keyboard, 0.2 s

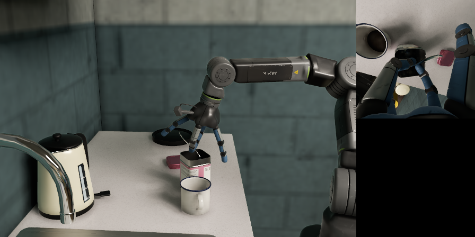R 46 412 1038, -30 95 10, 32 0 95, 3, tips 0 -9 146, 101 0 140, 0 10 146, -102 0 139. Camera 555, 0 29 96, 100 0 0

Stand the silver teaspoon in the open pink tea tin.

> d11 f3 s4 x3
